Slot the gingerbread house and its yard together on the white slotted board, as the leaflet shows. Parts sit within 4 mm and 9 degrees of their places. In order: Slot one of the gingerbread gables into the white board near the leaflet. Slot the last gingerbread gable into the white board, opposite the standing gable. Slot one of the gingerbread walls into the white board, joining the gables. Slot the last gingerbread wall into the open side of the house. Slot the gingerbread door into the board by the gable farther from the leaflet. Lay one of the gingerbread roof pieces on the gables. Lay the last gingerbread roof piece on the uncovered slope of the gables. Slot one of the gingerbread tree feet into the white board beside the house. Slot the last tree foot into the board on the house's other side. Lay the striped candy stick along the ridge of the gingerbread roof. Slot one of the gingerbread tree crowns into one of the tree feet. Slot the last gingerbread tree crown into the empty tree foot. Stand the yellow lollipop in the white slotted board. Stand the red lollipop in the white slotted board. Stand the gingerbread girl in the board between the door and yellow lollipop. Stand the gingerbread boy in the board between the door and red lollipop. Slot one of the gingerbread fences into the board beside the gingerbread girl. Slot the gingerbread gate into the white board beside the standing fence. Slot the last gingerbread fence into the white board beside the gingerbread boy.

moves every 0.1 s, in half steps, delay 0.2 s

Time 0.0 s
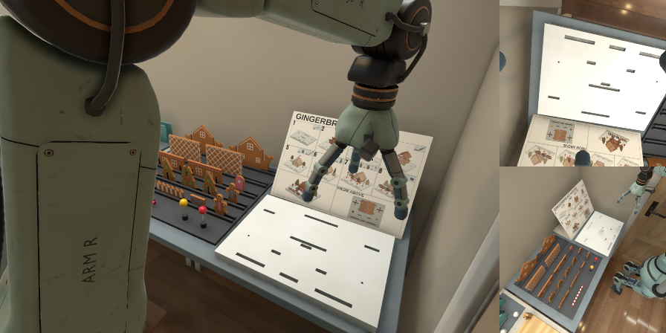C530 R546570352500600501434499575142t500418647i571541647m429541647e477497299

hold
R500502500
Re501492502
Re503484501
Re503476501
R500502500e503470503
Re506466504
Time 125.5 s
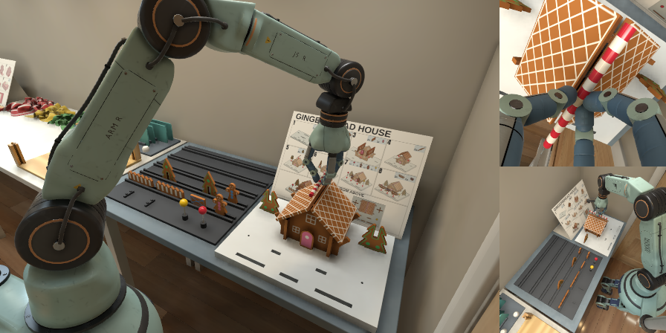C530 R548596402499600500586500449004t500486646i506506644m494505643e471508373

hold
R504510501
R506518500
R506514498500502500500
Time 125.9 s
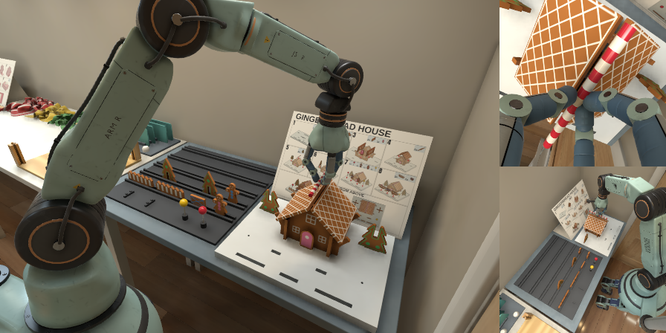C530 R549597402500600500586500449004t500486646i506506644m494505643e471508374

hold
hold
hold
R501508502500498500500
R501516502498496501500
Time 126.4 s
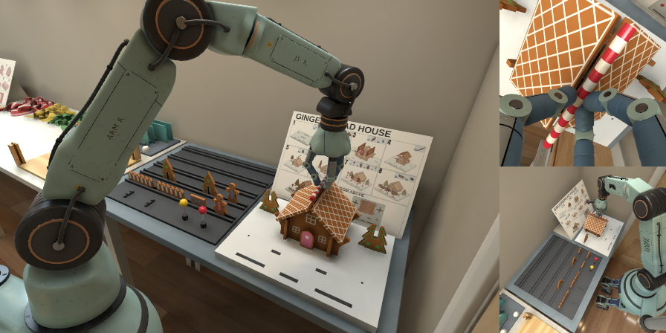C530 R549599402500600500586500449004t500486646i506506644m494505643e472509374

R501520502
R501520502
R500516500
R500510500
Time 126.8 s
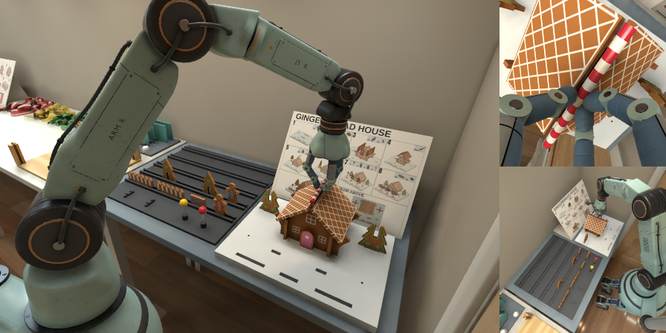C530 R549602402500600499587500450004t500486646i506506644m494505643e473510375

hold
R500502500
hold
hold
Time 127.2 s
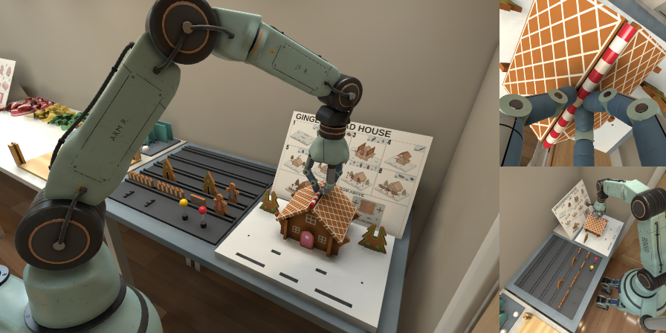C530 R549604402500600499587500450004t500486646i506506643m494505643e474511375

R500500500t500513493i490492493m510493493
Rt500502497i501499498m498499499
R500498500t500490500i515506503m485507503
R500496500t500486500i519509503m481509503
R496486501501498502500t500485501i521510504m480510504
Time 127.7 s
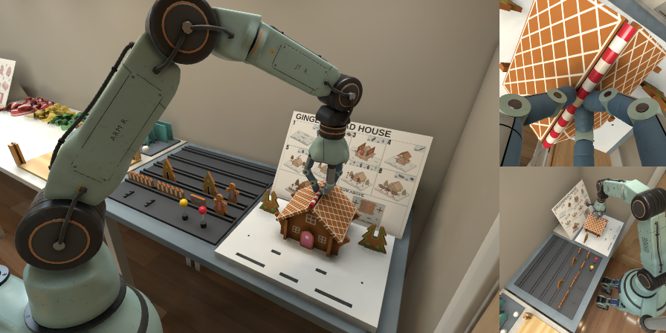C530 R549604402500600499587500450009t500483646i508507643m492506643e473510375

R489476506501494502500t500492501i512506502m490506502
R470472517500486500500t500498500i504502500m496502500
R448474527500478500500
R434478535500470500500t500501500
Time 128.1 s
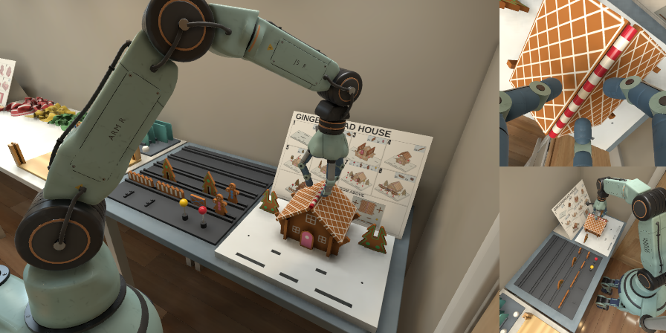C530 R546600404499600499589500455045t500470647i527515647m474515647e470508375

R427484540500466500500
R425490540500464500500
R429496539501462502500
R437500536501462502500
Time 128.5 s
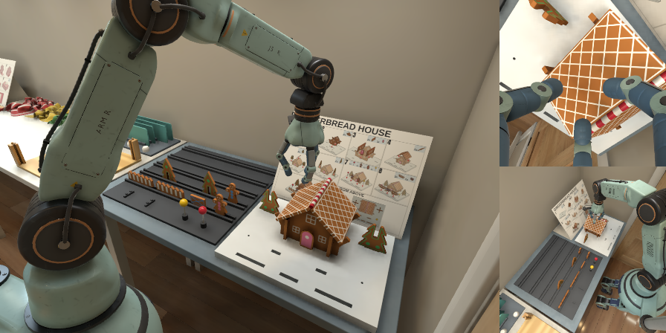C530 R529596413500600499598499481043t500471647i526515646m474515646e459502375

R438502535501464502500
R440504535501464502500
R440506535501462502500
R440508533501462502500
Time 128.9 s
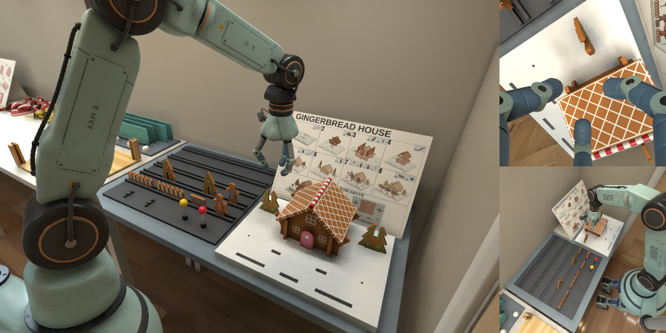C530 R518597420500600499600500505043t500471647i526515646m474515646e452500375

R443510531500464500500
R444512533500464500500
R444514533501464502500
R444516533501464502500
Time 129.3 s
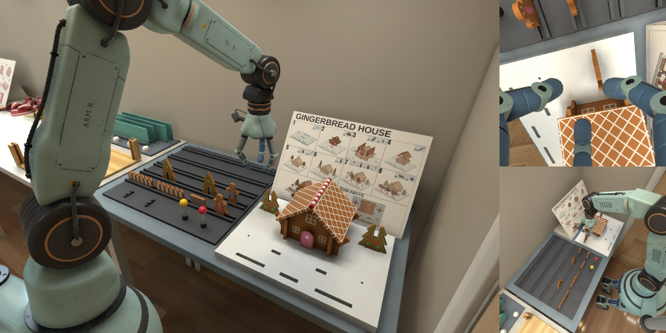C530 R505599427501600499594500533043t500471647i526515646m474515646e447498375

R442518534501464502500
R441522537501462502500
R443524536503462501500
R440526539502462499500
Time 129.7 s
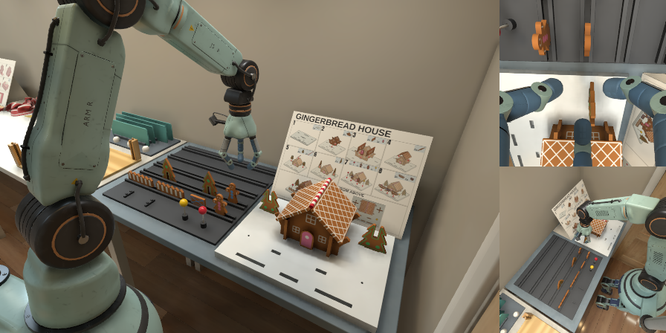C530 R492603435500600499582500558043t500471647i526515646m474515646e444498377

R436526541500464500500
R433532544501464502500
R432536546501466502500
R444530540501474502500
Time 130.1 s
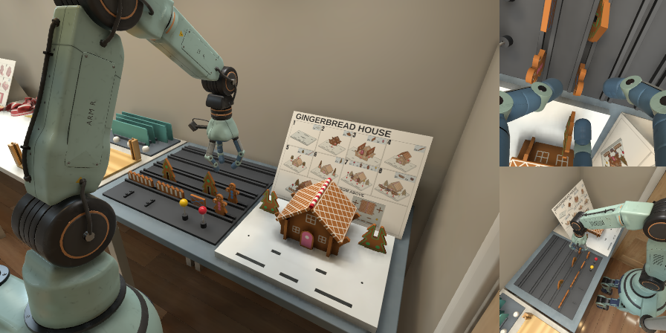C530 R478609444500600500562500578043t500471647i526515646m474515646e442499381

R460522530503482501500
R478514516503490501500
hold
R500500500
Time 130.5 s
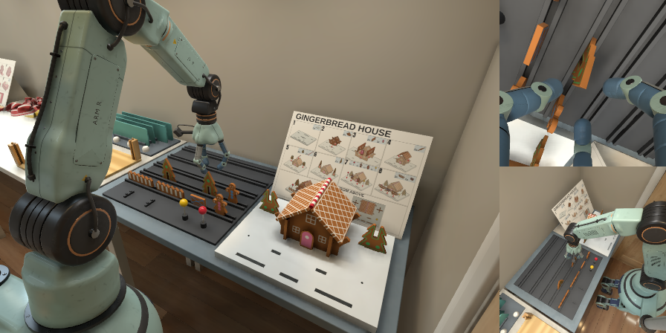C530 R469614450500600500550500586043t500471647i526515646m474515646e441501385

hold
R500502500t500506500i495497500m504498500
R500516500t500512500i490494500m509495500
R500532500t500512500m509495500
R501538502t500512500i490494500m510494500
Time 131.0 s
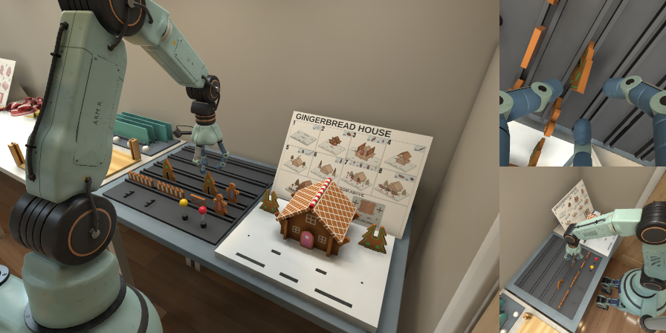C530 R469615450500600500550500586039t500473647i524514646m475514646e441501386

R498536501t500505500i491495500m510494500
R498522501t500505500i496498500m506497500
Rt500503500i495498500m504498500
Rt500504498i496498498m503498498
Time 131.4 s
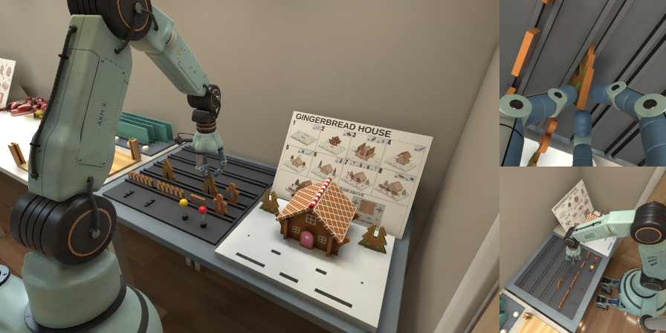C530 R469622450500600500550500586014t500486647i513507647m487508647e443504389

Rt500510495i489493494m510493494
Rt500515491i483488488m517489488
Rt500516491i484488488m516489488
Rt500516491i488488490m512489491
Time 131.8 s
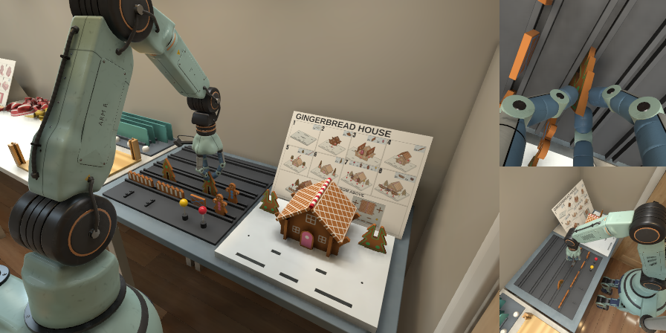C530 R469622450500600500550500586008t500487647i508507646m491507645e443504389

Ri489488491m510489492
hold
Rm509488492
Ri490487491
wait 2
R500496500i491486491m508487493
R500476500
R502452499500502500500
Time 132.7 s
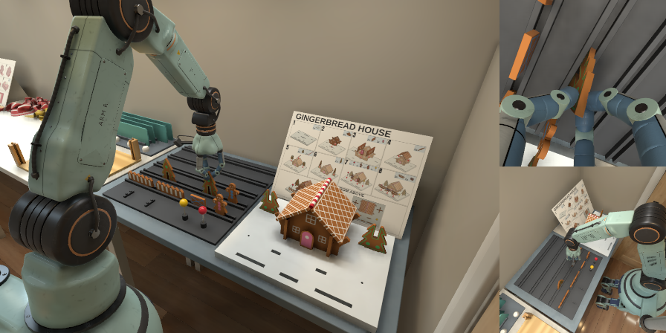C530 R469622450500600500550500586004t500488646i506506644m493506644e443504389

R509430495500508500500
R517416489500516500500
R535414481498522501500t500517490i492487492m507488493
R552420473498526501500
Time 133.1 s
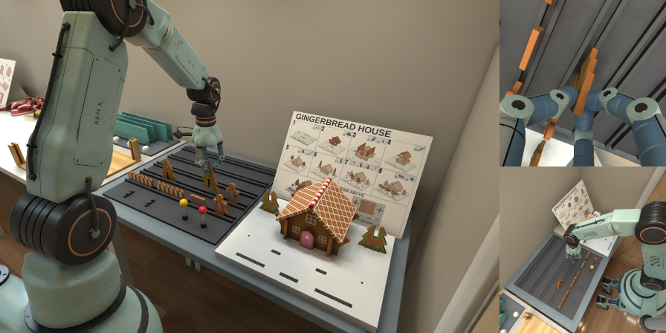C530 R470611450500600501554499584004t500487646i507505644m493505644e440499382

R568432464498528501500i492486492m506488494
R580442456500530500500
R587454453500532500500
R590464450498534501500t500518490i493486493m505487494
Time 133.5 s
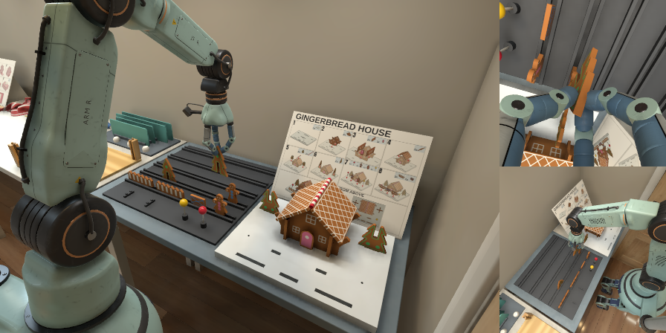C530 R483594443499600500569500572004t500487646i507505644m493505644e440497375

R594470448498538501500
R594474448497538499500
R594478448497538499500t500516491i486491489m513491490
R593482447498538501500
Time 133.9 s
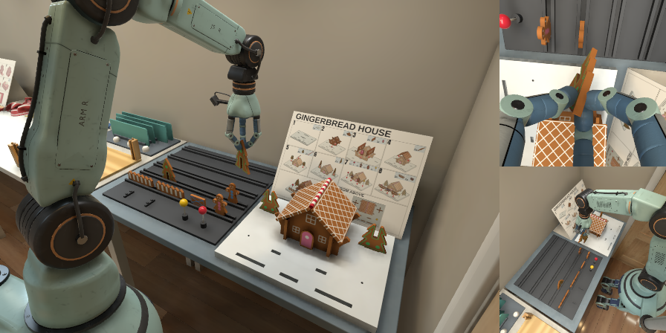C530 R502586432498600501586501551004t500487646i506505644m493505644e445497374

R593484447500538500500
R591486447499538498500
R591484447497540499500
R590486448498538501500t500516492i488489491
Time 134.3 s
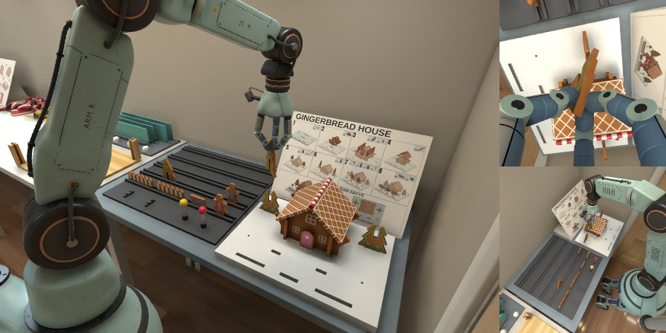C530 R523582421498600501597502525004t500487646i505506644m494506644e454500374

R591490445500538500500
R596494441499538498500
R596500441497536499500
R594508442498536501500i487490490
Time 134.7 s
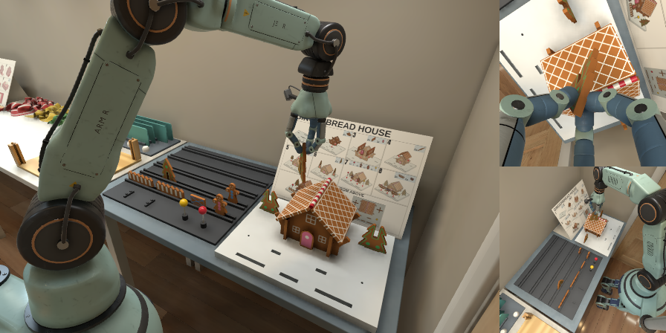C530 R542579409497600501600503496004t500487646i505506644m494506643e467506373

R593518445500534500500
R595528446499532498500
R593538451499530498500
R588544455499528498500
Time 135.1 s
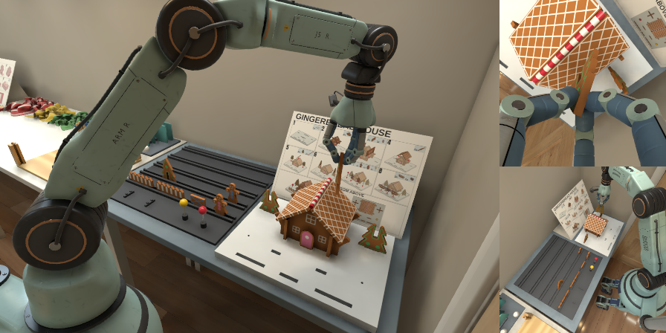C530 R563582396497600501595504470004t500487646i505506644m494506644e484517371

R577548461499524498500
R562550471499518498500
R537542484499510498500
R515532494500504500500
